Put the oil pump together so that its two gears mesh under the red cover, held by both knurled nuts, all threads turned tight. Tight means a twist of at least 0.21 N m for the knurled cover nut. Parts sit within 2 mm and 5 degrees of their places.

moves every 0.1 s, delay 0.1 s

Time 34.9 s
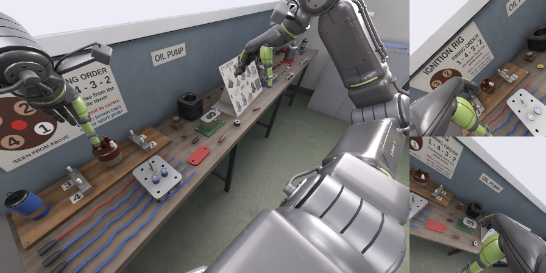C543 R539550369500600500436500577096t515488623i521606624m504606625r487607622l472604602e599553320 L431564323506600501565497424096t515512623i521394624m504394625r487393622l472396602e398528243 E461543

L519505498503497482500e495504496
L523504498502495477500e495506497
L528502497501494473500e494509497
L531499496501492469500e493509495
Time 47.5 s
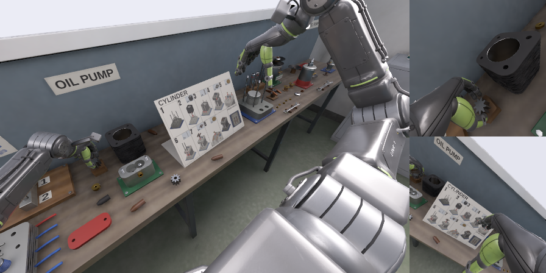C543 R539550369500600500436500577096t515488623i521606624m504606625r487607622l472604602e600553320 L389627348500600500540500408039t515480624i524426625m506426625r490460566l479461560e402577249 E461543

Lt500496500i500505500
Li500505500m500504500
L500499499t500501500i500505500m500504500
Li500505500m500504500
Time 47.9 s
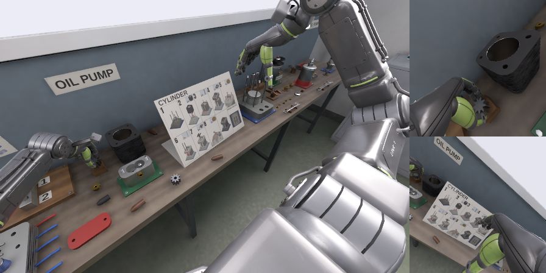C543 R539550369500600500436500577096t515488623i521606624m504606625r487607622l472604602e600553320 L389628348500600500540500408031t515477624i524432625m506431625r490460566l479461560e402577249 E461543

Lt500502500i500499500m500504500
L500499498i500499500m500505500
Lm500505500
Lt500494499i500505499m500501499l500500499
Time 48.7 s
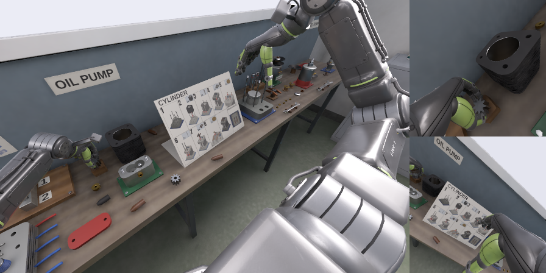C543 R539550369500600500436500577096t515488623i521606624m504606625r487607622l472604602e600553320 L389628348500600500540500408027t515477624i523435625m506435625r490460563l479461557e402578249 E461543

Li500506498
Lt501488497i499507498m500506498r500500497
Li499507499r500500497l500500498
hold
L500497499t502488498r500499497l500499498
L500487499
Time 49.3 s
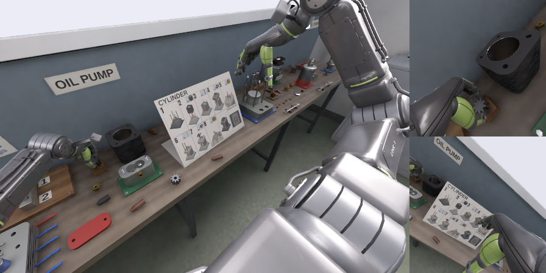C543 R539550369500600500436500577096t515488623i521606624m504606625r487607622l472604602e600553320 L389628348500600500540500408026t515476624i524435625m507436625r490461559l479461554e402578249 E461543

L502476499
L509468496t501486497i499508498m499506498r500499499l500499499
L520465493500498500500t501487497e493486498
L532470491500497500500t501486497m499507498r500499499l500499499e495489499
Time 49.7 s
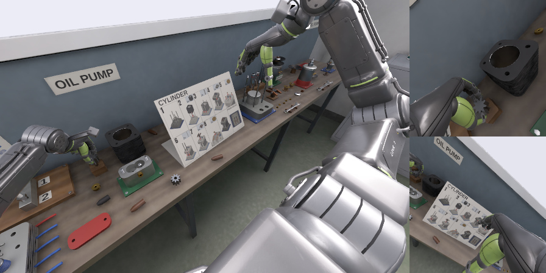C543 R539550369500600500436500577096t515488623i521606624m504606625r487607622l472604602e600553320 L391620348500600500540500408026t515476624i524435626m506436625r490460557l479460552e400574249 E461543

L541479489500497500500t502484496i499509497r499498499l500499499e498495499
L545485487500497499500t502483496m500508497e501498502
L546487487499497499500
L547489488499498500500m500507497
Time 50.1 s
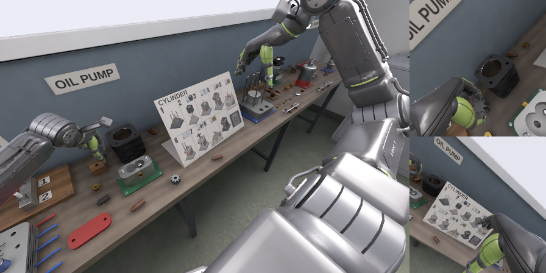C543 R539550369500600500436500577096t515488623i521606624m504606625r487607622l472604602e599553320 L407610344500600501545501411025t515476624i524436625m506436625r490458556l478458551e398572248 E461543

L545492488500498500500
L539502489500497500500
L529514491
L516520495
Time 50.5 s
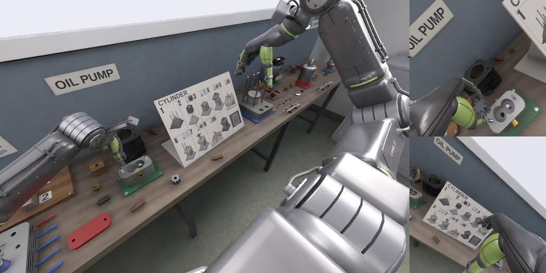C543 R539550369500600500436500577096t515488623i521606624m504606625r487607622l472604602e599553320 L426608340500600501548501413025t515476624i524436625m507437625r490458556l478458551e401573251 E461543

L504520498
L500512499
hold
hold
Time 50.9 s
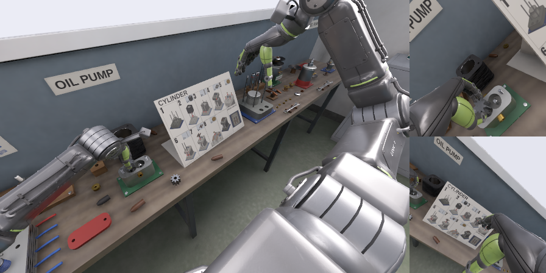C543 R539550369500600500436500577096t515488623i521606624m504606625r487607622l472604602e599553320 L431616339500600500549500413025t515476624i524436625m507437625r490458556l478458551e403578251 E461543

hold
hold
L500499498
L499500498
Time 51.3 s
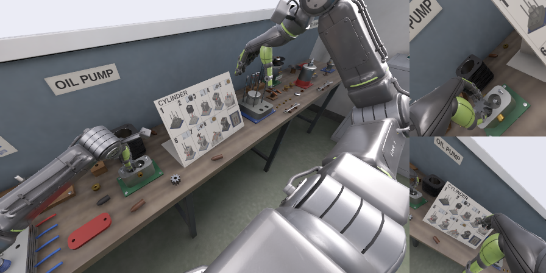C543 R539550369500600500436500577096t515488623i521606624m504606625r487607622l472604602e599553320 L431616339500600500549500413025t515476624i524436625m507437625r490458556l478458551e403578251 E461543

L499502498e499498500
L499503498
L500504498
L500504499
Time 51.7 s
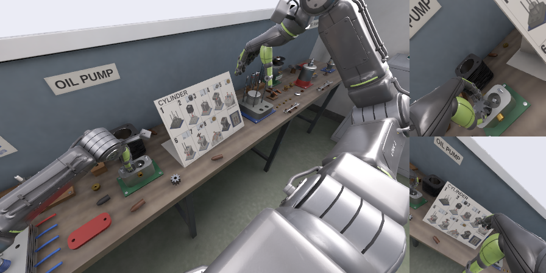C543 R539550369500600500436500577096t515488623i521606624m504606625r487607622l472604602e599553320 L431617339500600500549500413025t515476624i524436625m507437625r490458556l478458551e403577251 E461543

L500505499
L500504499
L499504499
L499504499
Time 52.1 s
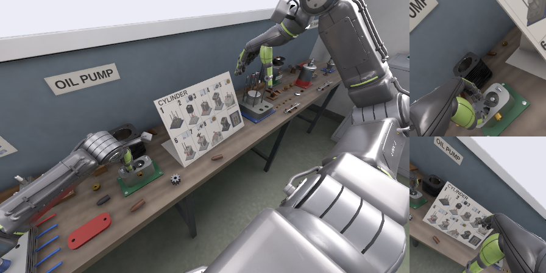C543 R539550369500600500436500577096t515488623i521606624m504606625r487607622l472604602e599553320 L431620339500600500549500413025t515476624i524436625m507437625r490458556l478458551e403579251 E461543

L500504498
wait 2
L500500499t502485496i499507498m499506498
L500498499t501494499i500503499m500502499
Lt500501500i500499500m500499500
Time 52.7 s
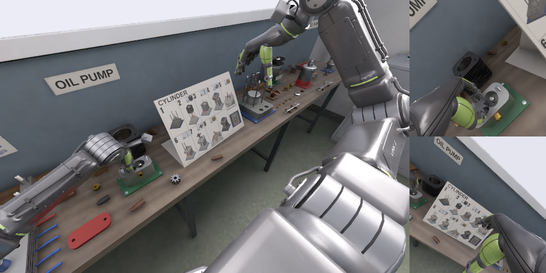C543 R539550370500600500436500577096t515488623i521606624m504606625r487607622l472604602e599553320 L431621339500600500549500413025t515476624i524436625m506437625r490458556l478458551e403579251 E461543

L500495498t500503500i500497500m500497500
L502484498t500504500i500495500m500495500
L507474498t500501500i500497500r500501501l500501501
L523475497t500507500i500489500m500489500r500503503
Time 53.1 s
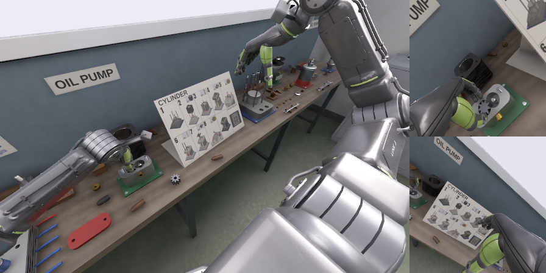C543 R539550369500600500436500577096t515488623i521606624m504606625r487607622l472604602e600553320 L431617339500600500549500413033t515480625i524432625m506433625r490458556l478458551e403578251 E461543

L540481496t500504500r500502506l501502505
L551488496500501500500l501501503e523494521
L553495495m500497500l501501506e523489521
L552505494500501500500r500500502e523483521
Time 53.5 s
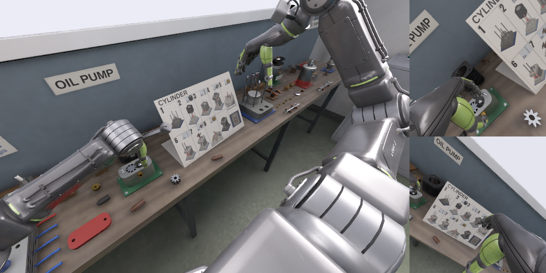C543 R539550369500600500436500577096t515488623i521606624m504606625r487607622l472604602e599553320 L449610338500600500548500412047t515484625i524422625m506423625r490460562l479460555e409575257 E461543

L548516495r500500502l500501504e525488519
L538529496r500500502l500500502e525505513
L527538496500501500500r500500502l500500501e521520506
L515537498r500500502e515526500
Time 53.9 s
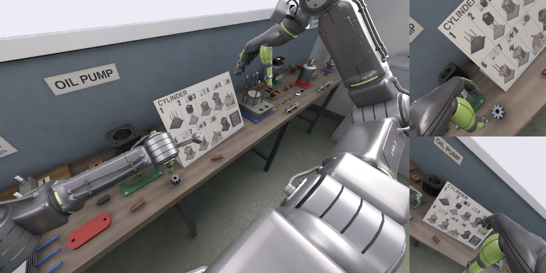C543 R539550369500600500436500577096t515488623i521606624m504606625r487607622l472604602e599553320 L468620336500600500547500412047t515484625i524422625m507422625r490460564l478461559e419572265 E461543

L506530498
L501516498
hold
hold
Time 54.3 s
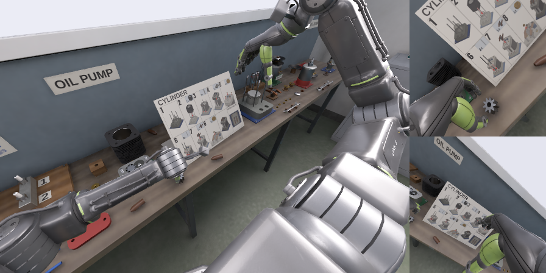C543 R538550369500600500436500577096t515488623i521606624m504606625r487607622l472604602e599553320 L471630336500600500547500412047t515484625i524422625m507422625r490460566l478461559e423580264 E461543

L500499499
hold
L502498499500503499500
L505497501500507499500
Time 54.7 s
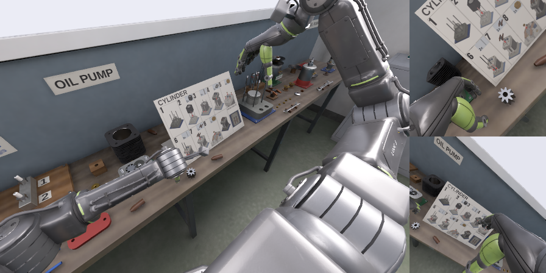C543 R539550369500600500436500577096t515488623i521606624m504606625r487607622l472604602e599553320 L471630336500600500546500411047t515484625i524422625m507422625r490460566l478461559e423580264 E461543

L507496503500510500500
L510494504500514500500
L512494504500517500500
L513494504501518500500
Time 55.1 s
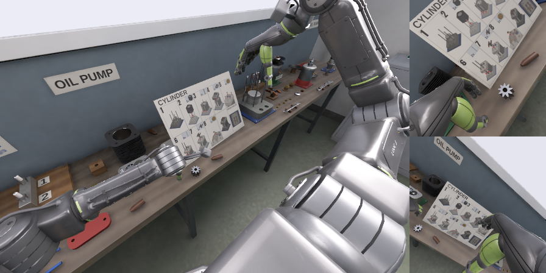C543 R539550369500600500436500577096t515488623i521606624m504606625r487607622l472604602e599553320 L475629338500600500529499404047t515484625i524422625m507422625r490460566l478461559e423579264 E461543

L513495505501518500500
L513496505500518499500
L514498505500517499500e504493504
L513500504501517500500e505495504
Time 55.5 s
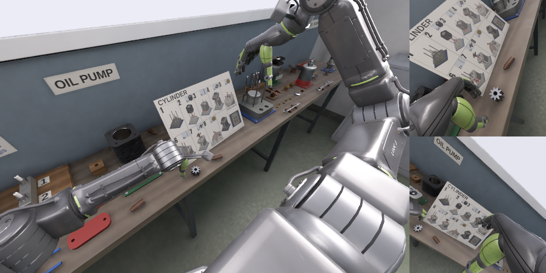C543 R539550369500600500436500577096t515488623i521606624m504606625r487607622l472604602e599553320 L481628341501600500502500400047t515484625i524422625m507422625r490460566l478461559e423578265 E461543

L510503503501515500500
L506507501500511499500
L502507499500507499500
L500503499
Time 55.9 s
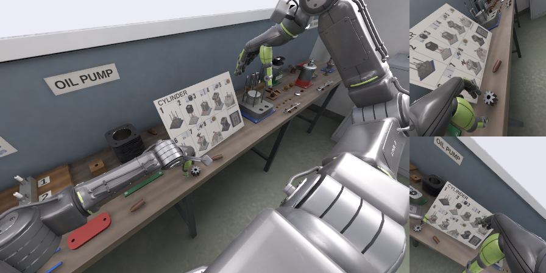C543 R538550369500600500436500577096t515488623i521606624m504606625r487607622l472604602e599553320 L485630342501600500482500402047t515484625i524422625m507422625r490460566l478461559e424577266 E461543

hold
hold
L507499501500501501500
L513499504500502501500
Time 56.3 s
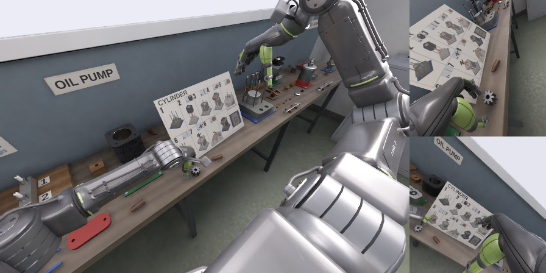C543 R539550369500600500436500577096t515488623i521606624m504606625r487607622l472604602e599553320 L485631343501600500481500402047t515484625i524422625m507422625r490460566l478461559e424578265 E461543

L515499505501502500500
L514499505501502500500
L508499503
L502498500
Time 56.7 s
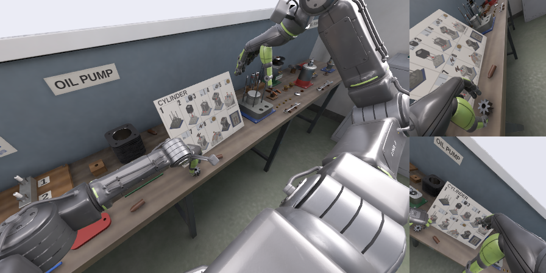C543 R538550369500600500436500577096t515488623i521606624m504606625r487607622l472604602e599553320 L491631345500600500477500403047t515484625i524422625m507422625r490460566l478461559e430578268 E461543

hold
hold
L499502498
L499506498
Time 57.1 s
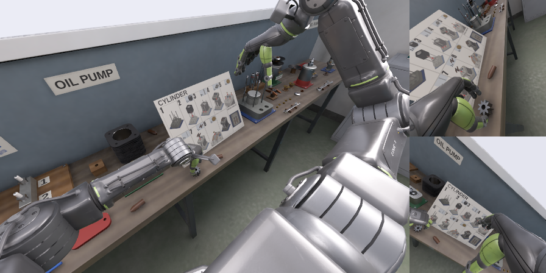C543 R538550369500600500436500577096t515488623i521606624m504606625r487607622l472604602e599553320 L491631346500600500477500403047t515484625i524422625m507422625r490460566l478461559e430578268 E461543

L499509499
L499510499t500495500i500505500m500505500
L500507499
L500503499t500495500i500505500m500505500
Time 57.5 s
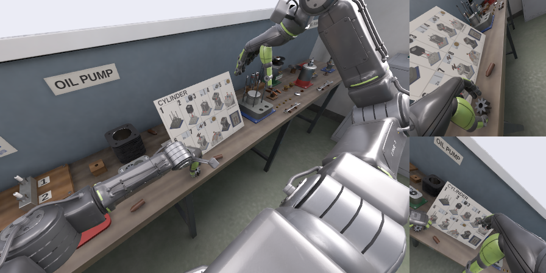C543 R538550369500600500436500577096t515488623i521606624m504606625r487607622l472604602e599553320 L491635345500600500478500403043t515482625i524425625m507424625r490460566l478461559e431580267 E461543

L500501498t500495500i500505500m500505500
Lt500496500i500504500m500505500
Lt500496500i500505500m500505500
Lt500495500i500505500m500505500
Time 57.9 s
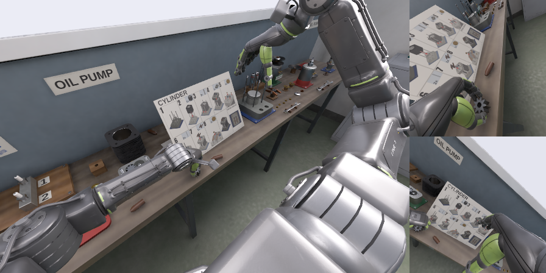C543 R538550369500600500436500577096t515488623i521606624m504606625r487607622l472604602e599553320 L491636345500600500477500403032t515477625i524430625m506431625r490460566l478461559e431581267 E461543

Lt500495500i500505500m500505500
Lt500497499i500501499m500501499
L500499499t501491498i499503499m500503499r500500499l501500499
Lt501484495i499506498m499506497r500500497l501500497
Lt501482495i499508498m499508497
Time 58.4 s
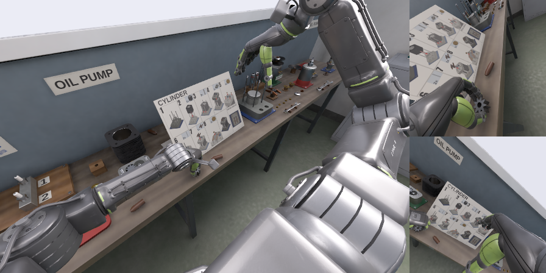C543 R538550369500600500436500577096t515488623i521606624m504606625r487607622l472604602e599553320 L491636345500600500478500403027t515475624i524432625m507433625r490460565l479461559e431581267 E461543

Li499509498m499509497r500500497
L499497499r500500497l501500498
L497488498500498500500l501500498
L492478498500495500500r500500497l500500498e494486503
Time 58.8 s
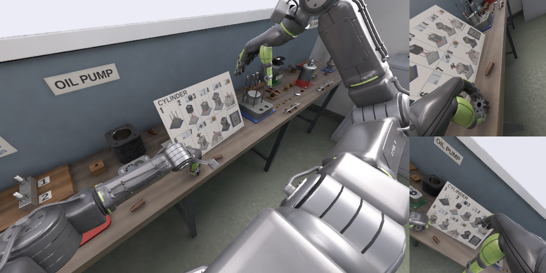C543 R538550369500600500436500577096t515488623i521606624m504606625r487607622l472604602e599553320 L491636345500600500478500402025t515473624i523433625m506434625r490460561l479461556e431581267 E461543

L480472498500490500500r500499497l500500498
L468471497500486500500
R499498498 L461472497500485500500r500499498l500499498
L457475497500484500500
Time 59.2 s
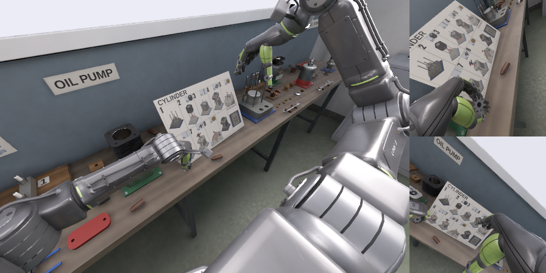C543 R538550369500600500436500577096t515488623i521606624m504606625r487607622l472604602e599553320 L480624345500600500494500400025t515473624i523433625m506434625r490460558l479460553e425575267 E461543

L456477497500484500500
L456478497499484500500r500499499l500499499
L456477497499484500500e482480493
L456478497500484501500e483478493
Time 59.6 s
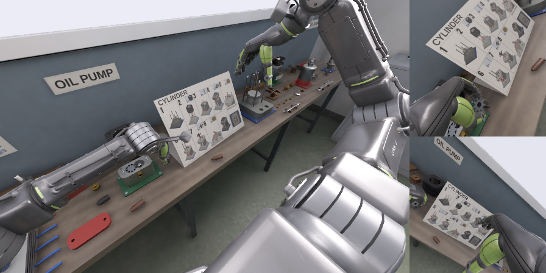C543 R539550369500600500436500577096t515488623i521606624m504606625r487607622l472604602e599553320 L461614344500600500519500402025t515473624i523433625m506434625r490459557l478459552e415570263 E461543

L455479497500484501500r499499499l500499499e485485492
L456483497500484500500e487491492
L464497498500486500500e491499493
L474514498500490500500e496507496
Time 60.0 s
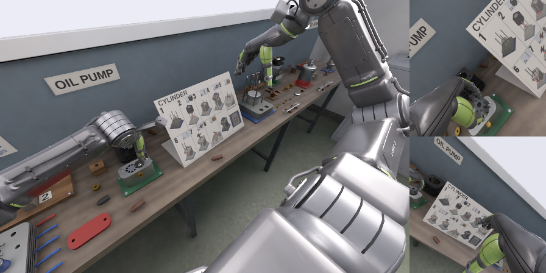C543 R539550369500600500436500577096t515488623i521606624m504606625r487607622l472604602e599553320 L442607343500600500542500409025t515473624i523433625m506434625r490458556l478458551e407563258 E461543

L487521498500495500500e499509498
L496520498
L500512498
hold
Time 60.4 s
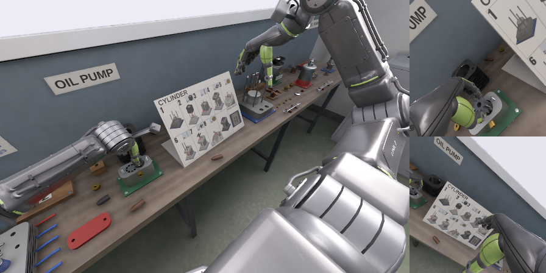C543 R539550369500600500436500577096t515488623i521606624m504606625r487607622l472604602e599553320 L437616343500600500548500412025t515473624i523433625m506434625r489458556l478458551e406567256 E461543

L500498499
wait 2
L501500499
L501501499
L501503499
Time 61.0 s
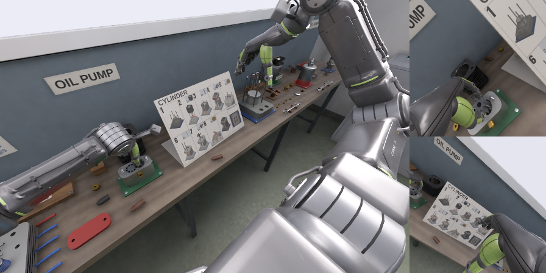C543 R539550369500600500436500577096t515488623i521606624m504606625r487607622l472604602e599553320 L437616343500600500548500412025t515473624i523433625m506434625r489458556l478458551e406568256 E461543

L500504499
L500504499
L500504499
L500504498
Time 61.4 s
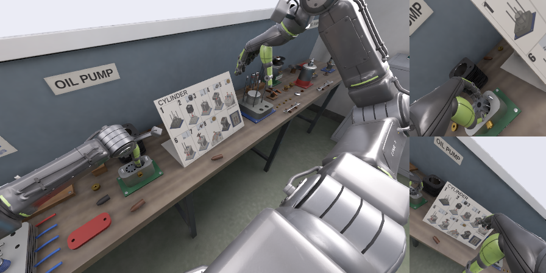C543 R539550369500600500436500577096t515488623i521606624m504606625r487607622l472604602e599553320 L437618343500600500548500412025t515473624i523433625m506434625r489458556l478458551e406569257 E461543

L500504498
L500504499
L500502499500500501500
hold
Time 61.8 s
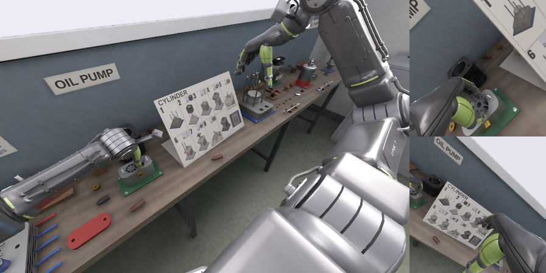C543 R539550369500600500436500577096t515488623i521606624m504606625r487607622l472604602e599553320 L437621343500600500548500412025t515473624i523434625m506434625r489458556l478458551e406570256 E461543

hold
L500499499t500487497i500507499m500506498r500499500
L500498499t500495499i500502499m500503499
Lt500501500i500499500m500499500r500501500
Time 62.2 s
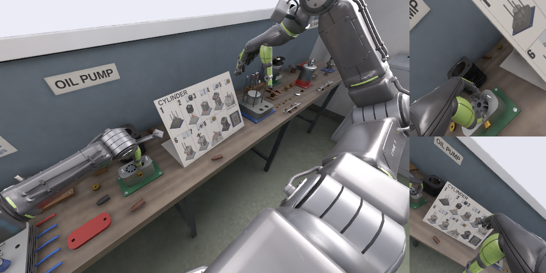C543 R539550369500600500436500577096t515488623i521606624m504606625r487607622l472604602e599553320 L437621343499600500548500412025t515474624i523434625m506434625r490457556l478458551e407570257 E461543

L500495499t500503500i500497500m500497500r500501500
L499485498t500504500i500495500m500495500
L497474494500499500500t500501500i500498500m500498500r500500502l500501501
L489473479500497500500t500509500i500490500m500490500r500500503l501502503
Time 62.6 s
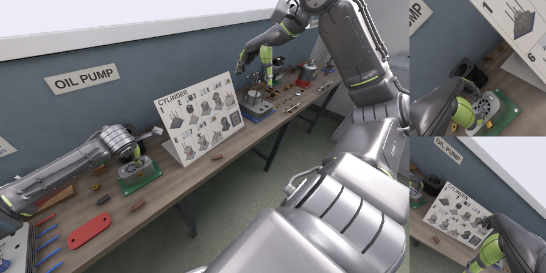C543 R539550369500600500436500577096t515488623i521606624m504606625r487607622l472604602e599553320 L437617343499600500548500412033t515477624i523430625m506430625r490458556l478458551e406569257 E461543

L482477464500496500500t500516500i500484500m500483500r500501503l501503504e474489478
L476485456500496500500r500501506l500501504e469492469
L474493452500496500500l500501503e470497465
L473498451500495500500r500500504e472500462
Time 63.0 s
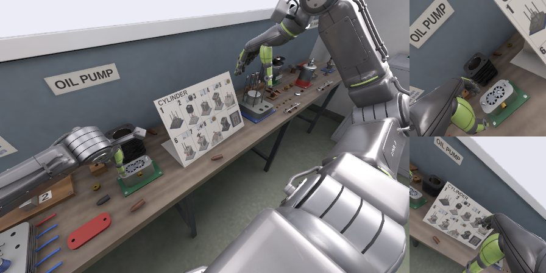C543 R539550369500600500436500577096t515488623i521606624m504606625r487607622l472604602e599553320 L429609328499600501553501415063t515492624i523415625m506414625r490459561l478460555e396565248 E461543

L474500451499495500500r500500502l501500502
L474502452499495499500r500500502
L475506453499496499500r500500502l501500502
L476517456499496500500
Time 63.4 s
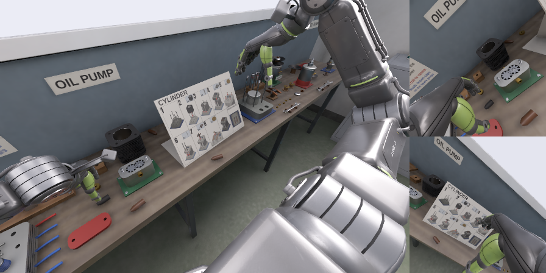C543 R539550370500600500436500577096t515488623i521606624m504606625r487607622l472604602e599553320 L418609307500600501559501420066t515494624i523413625m506413625r490459565l478461558e385565229 E461543

L479528462499495500500l500500502e490510462
L486539472499495500500l500500501e495515472
L492544483500496500500e500519483
L496541491500497500500
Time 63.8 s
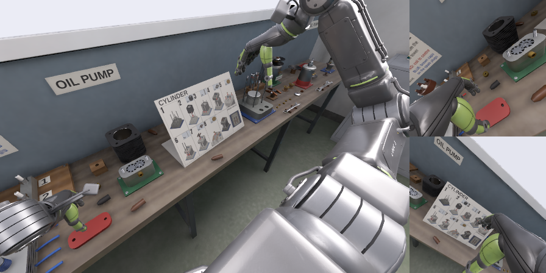C543 R539550370500600500436500577096t515488623i521606624m504606625r487607622l472604602e600553321 L410623293500600500565500424066t515494624i523413625m506413625r490459566l478461559e380570213 E461543

L498531496500497500500
L499517498
hold
hold
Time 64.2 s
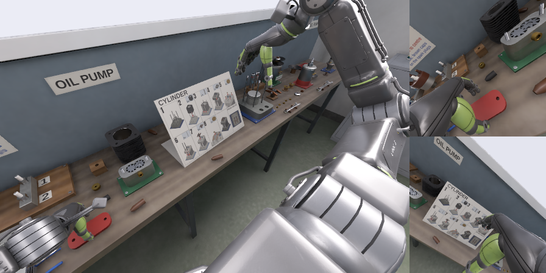C543 R539550370500600500436500577096t515488623i521606624m504606625r487607622l472604602e600553320 L409635292500600500567500426066t515494624i523413625m506413625r490459566l478461559e382577211 E461543

hold
L500502498500501500500
L501506497
L500509497
L500509498t500495500i500505500m500505500
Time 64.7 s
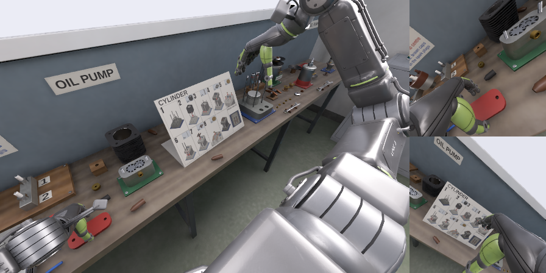C543 R539550370500600500436500577096t515488623i521606624m504606625r487607622l472604602e600553320 L410636291500600500566500425066t515494624i523413625m506413625r490459566l478461559e382578210 E461543

L500506499
L500503499t500495500i500505500m500505500
L500501499t500495500i500505500m500505500
Li500505500m500505500
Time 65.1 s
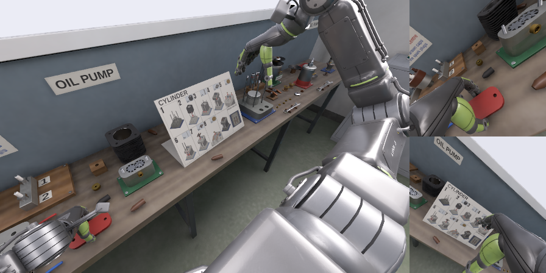C543 R539550370500600500436500577096t515488623i521606624m504606625r487607622l472604602e600553320 L410639291500600500566500425057t515489624i523418625m506417625r490459566l478461559e382579210 E461543

Lt500501500i501500500m500505500
L500500499500500499500t501496500i500501500m500501500
Lt501488499i500504500m500503499r500500498l501500498
Lt502481498i499508499m500506498r500500497
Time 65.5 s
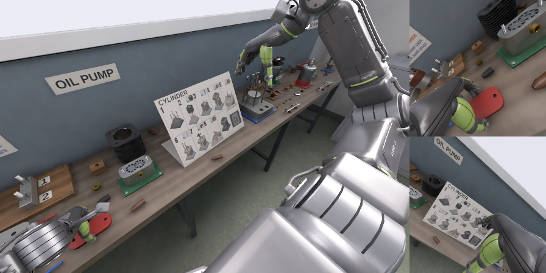C543 R539550370500600500436500577096t515488623i521606624m504606625r487607622l472604602e600553320 L410639291500600500566500425054t515489624i524420625m506421625r490459566l478461559e382580210 E461543

Lm500507498l501500497
Lt501482497i499510499m500509498r500500497
Lr500500497l501500498
Ll501500498
L500497499r500500497l500500498
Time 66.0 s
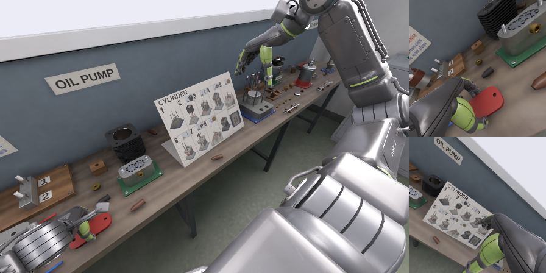C543 R539550370500600500436500577096t515488623i521606624m504606625r487607622l472604602e600553320 L410639291500600500566499425051t515486624i524420625m507420625r490460562l479461556e382580210 E461543

L500488499
L501475500500501500500r500499497l500500498
L503464504e496481508
L505457510500501500500
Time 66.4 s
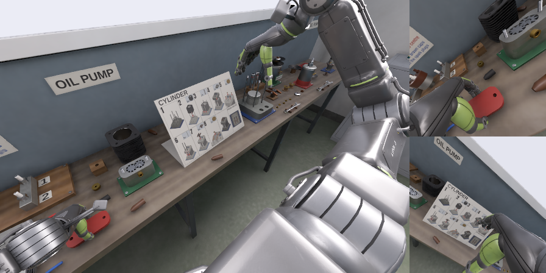C543 R539550370500600500436500577096t515488623i521606624m504606625r487607622l472604602e600553320 L410635291501600499566499425051t515486624i524420625m507420625r490460559l479461554e382578210 E461543

L511459520r500499498l500499499
L515465528500501500500
L518474535
L520482539500501500500r499499499l500499499e516492543
